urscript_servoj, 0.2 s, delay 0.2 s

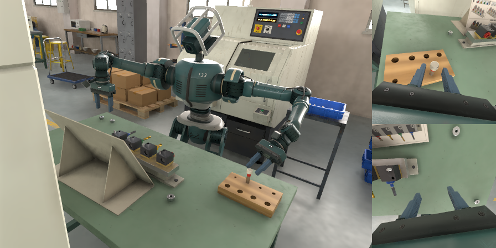R joints 115 61 -104 103 -77 96 41, 439 -313 182, 0 -1 -100, 0 -100 1, 66. L joints 86 97 -101 103 -47 33 -58, 465 427 92, 67 -47 -57, -58 -82 0, 40. Torso joints 362. Base. Camera 1327 496 631, -84 -36 -41, -41 91 6
servoj([2.0154, 1.0722, -1.8086, 1.7989, -1.3376, 1.6806, 0.7162]) # right
rq_move(103) # right
servoj([1.5025, 1.6845, -1.7555, 1.7966, -0.8152, 0.5723, -1.0184]) # left
rq_move(163) # left
set_torso([0.362])
set_base([0.000, 0.000, 0.0000])

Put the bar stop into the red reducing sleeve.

servoj([1.4854, 1.6315, -1.7707, 1.7750, -0.8084, 0.5264, -1.0211]) # left
set_base([0.000, 0.000, 0.0001])
